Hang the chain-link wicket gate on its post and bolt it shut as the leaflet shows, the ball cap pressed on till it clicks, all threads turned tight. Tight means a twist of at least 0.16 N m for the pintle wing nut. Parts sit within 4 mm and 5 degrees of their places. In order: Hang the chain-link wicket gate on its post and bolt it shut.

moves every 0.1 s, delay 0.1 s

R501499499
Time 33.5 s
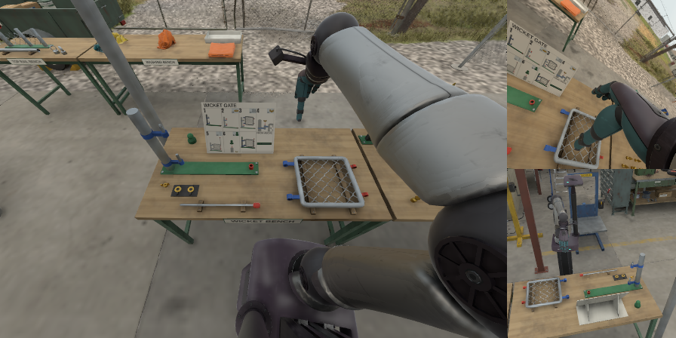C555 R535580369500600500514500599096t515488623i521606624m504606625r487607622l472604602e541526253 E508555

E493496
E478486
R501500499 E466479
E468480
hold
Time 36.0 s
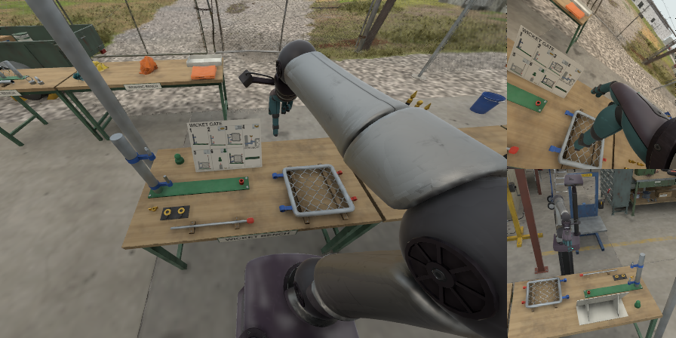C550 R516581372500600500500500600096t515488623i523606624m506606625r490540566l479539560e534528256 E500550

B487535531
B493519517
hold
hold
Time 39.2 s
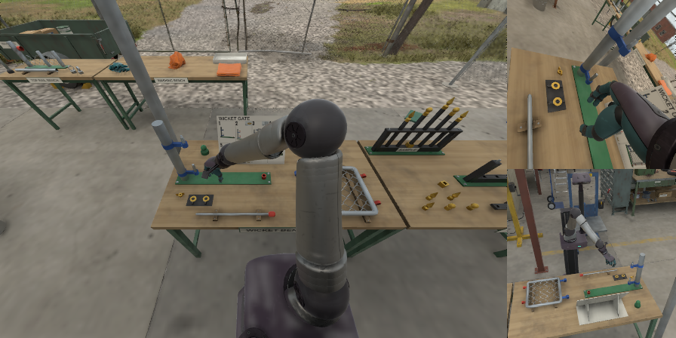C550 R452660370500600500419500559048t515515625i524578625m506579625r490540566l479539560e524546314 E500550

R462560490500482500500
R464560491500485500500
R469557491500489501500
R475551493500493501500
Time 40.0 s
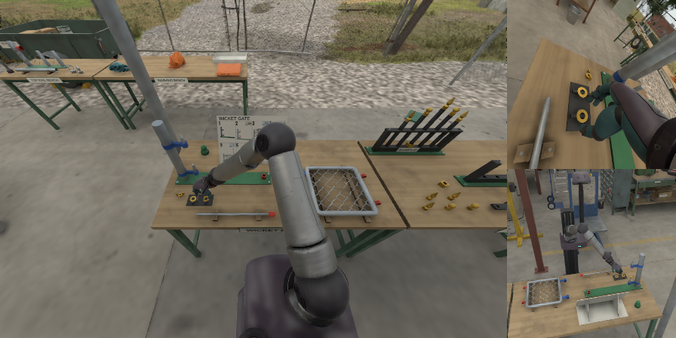C550 R435690366500600500409500541048t515515625i524578625m506579625r490540566l479539560e513570332 E500550

R501502499500500500500
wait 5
R501498499
hold
hold
hold
R501501500
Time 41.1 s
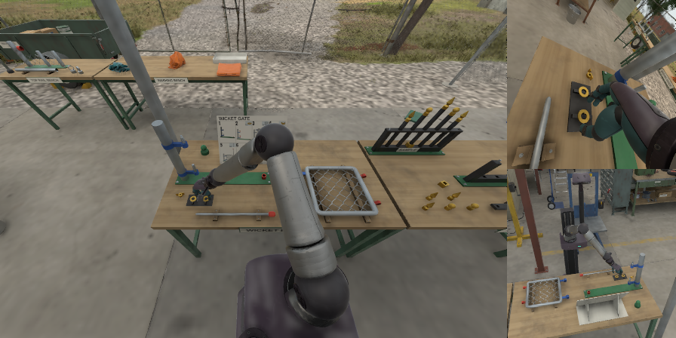C550 R435690366500600500409500541048t515515625i524578625m506579625r490540566l479539560e512571332 E500550

R501505501
R501511504
R500516506
R500518506
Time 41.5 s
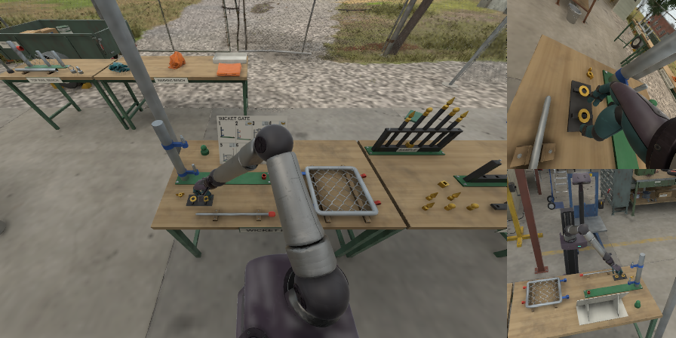C550 R435693367500600500409500541048t515515625i524578625m506579625r490540566l479539560e512573334 E500550

R500517504
R501515501
R501512500
R501510499
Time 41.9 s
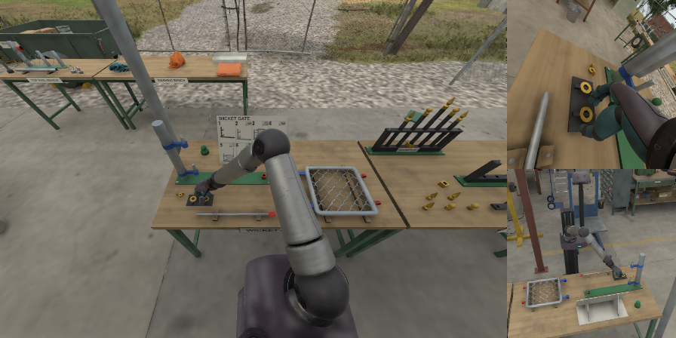C550 R435699368500600500409500541048t515515625i524578625m506579625r490540566l479539560e511578336 E500550

R501507499
hold
hold
hold
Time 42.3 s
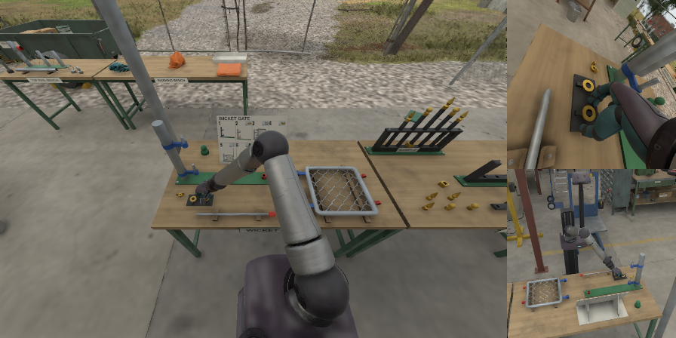C550 R435701368500600500409500541048t515515625i524578625m506579625r490540566l479539560e511579337 E500550

hold
Rt500506500i500495500m500496500
hold
Rt500506500i500495500m500496500
Rt500505499i500496500m500496500
Rt500504499i500496500m500496500
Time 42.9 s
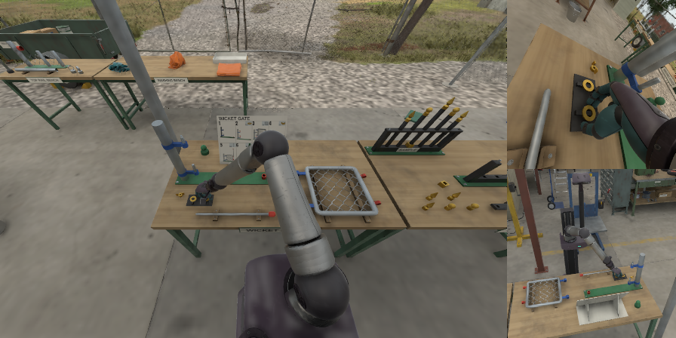C550 R435701368500600500409500541037t515521625i524572625m506574625r490540566l479539560e511579337 E500550

Rt500504500i500496500m500496500
Ri500496500m500496500
Rt500498500i500501500m500496500
Ri500501500m500496500
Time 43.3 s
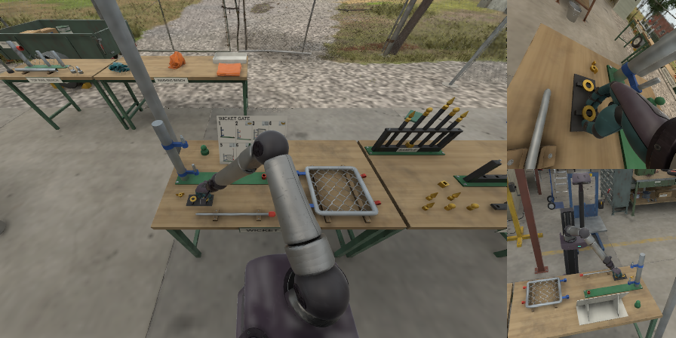C550 R435701368500600500409500541030t515524625i524569625m506569625r490540566l479539560e511579337 E500550

Rt500503500i500498500m501500500
Rt500509499i500495499m500499499r500500498l500500499
Rt500510498m500498499r500500497l501500497
R500496500t500507499i499496499
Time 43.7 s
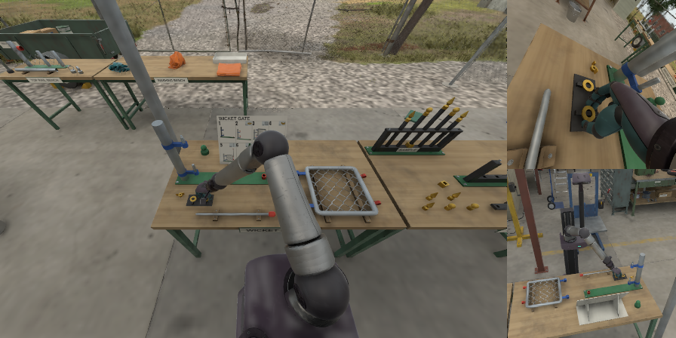C550 R435701368500600500409500541028t515525624i524568625m506568625r490540565l479539559e511579337 E500550

R500492500t501507499i499495499m500496499r500500497l501500497
R498483502500502501500t501509498m500495498r500500497
R495473503501505501500l500500498
R490463508501509502500t501511498i499494499m500495499r500500497l500500498
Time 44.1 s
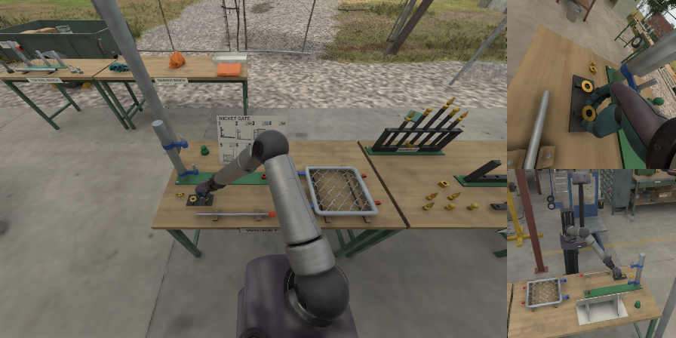C550 R434698368500600500409500542027t515525624i524568625m506567625r491540562l479539556e511576335 E500550

R485456512502513503500l500501498
R482453519502516504500r500500497l500501498
R478454524503518504500t501511497i499493498l500501498
R476458530503520504500t501512497r499501498
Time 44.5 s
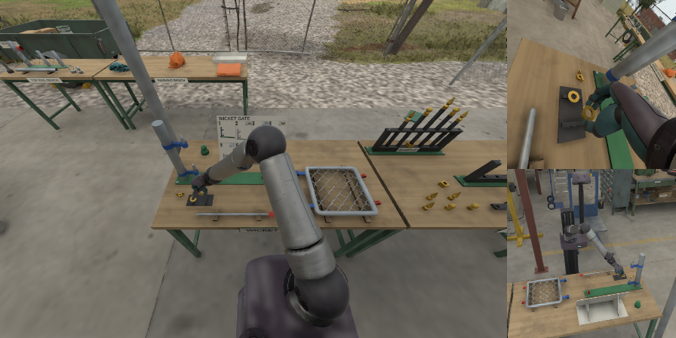C550 R429685373497600502416496554027t515525625i524568625m506567625r491540558l479540553e504567326 E500550

R474463536504520504500m500495498l500501499
R475468541504520504500t501514497m500494498l500501499
R478475546504519504500i499492498r500501499
R482481547504517503500l500501499
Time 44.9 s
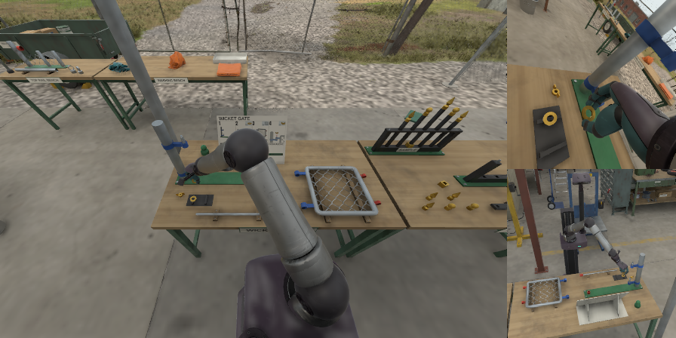C550 R422674385494600506430491571027t515526624i524568625m506567625r490541557l478541551e490566316 E500550

R486487545503514503500r500502499
R490491538503511502500t502514496
R495495529
R498497519
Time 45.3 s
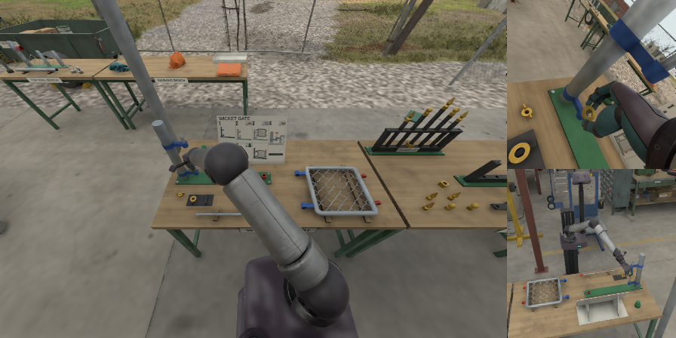C550 R417670399492599510442487580027t516526624i524567625m506567625r490543556l478542551e482573314 E500550

hold
hold
hold
hold
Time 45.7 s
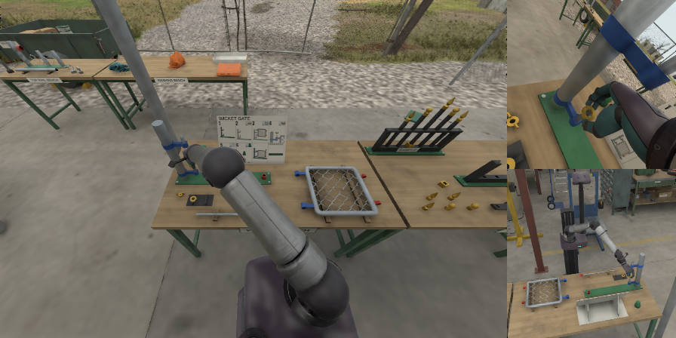C550 R416670403492599511443486581026t516526624i524567625m506567625r490543556l478542551e482574315 E500550

R501500500
R501500502
R501500504
R501500505
R501501505
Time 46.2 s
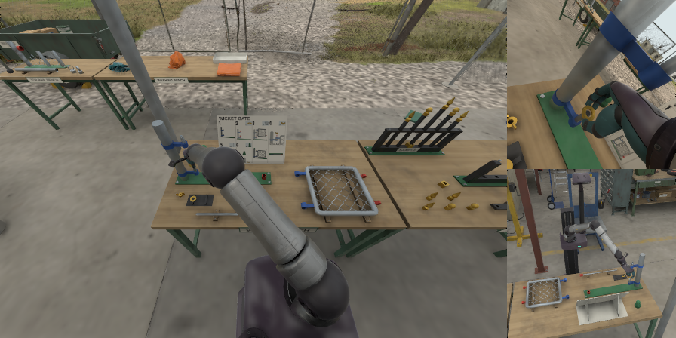C550 R416670404492599511443486581026t516526624i524567625m506567625r490543556l478542551e482575316 E500550

R501502505
R501506503
R501509501
R501513500499500499500
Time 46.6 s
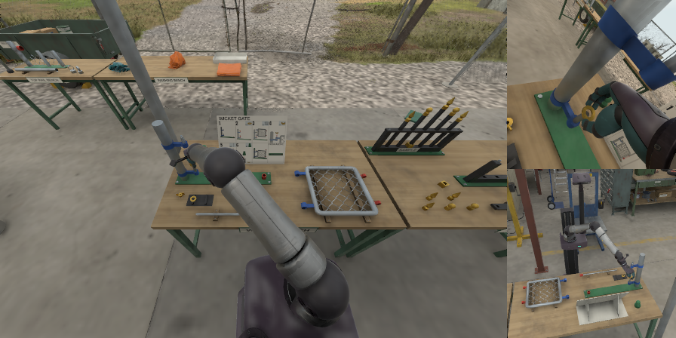C550 R416672406492599511443486581026t516526624i524567625m506567625r490543556l478542551e482577317 E500550

R500515500498500498500t500514497
R500517500497500497500
R500519500496500496500
R500520500495500495500
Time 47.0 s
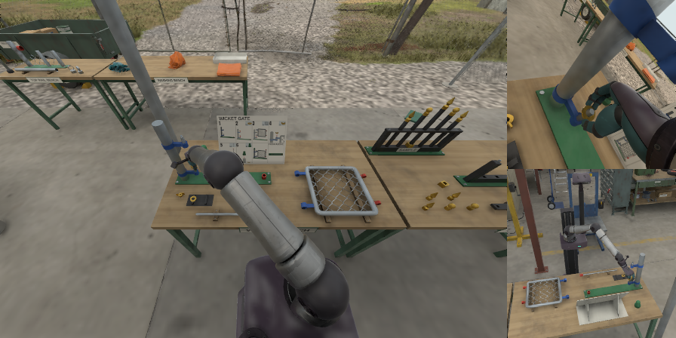C550 R416678406495600508443490581027t515526624i524567625m506567625r490543556l478542551e480582319 E500550

R500520500495500495500
R500518500496500496500
R501515499497500497500
R501511499
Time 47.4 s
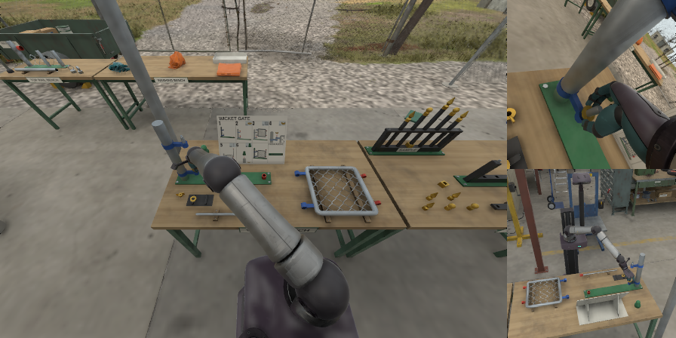C550 R416683406500600504442497582027t515526624i524567625m506567625r490543556l478542551e479587320 E500550

R501507499
hold
hold
hold
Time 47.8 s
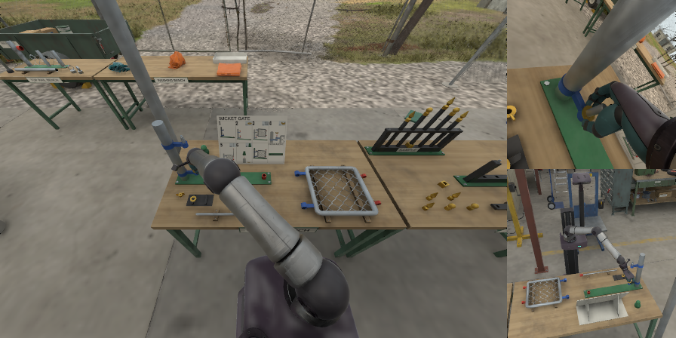C550 R416686406501600503442498582027t515526624i524567625m506567625r490543556l478542551e478590321 E500550

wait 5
R501500499t501507498i499496499m500497499
Rt500499500i500499500m500499500
Rt500498500i500502500m500502500
Rt500496500i500504500m500504500
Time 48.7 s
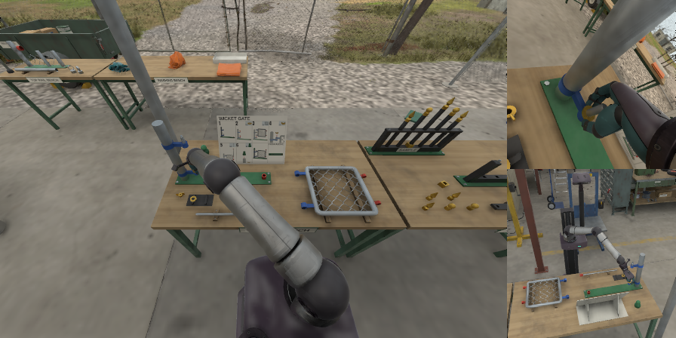C550 R416686406501600503442498582029t515524624i524568625m506567625r490543556l478542551e478590321 E500550

Rt500491500i500510500m500510500r500499502l500499501
Rt500492500i500509500m500509500r500497503l501497503
Rt500495500i500505500r500498506l500499504
Rt500499500r500499504l500499503
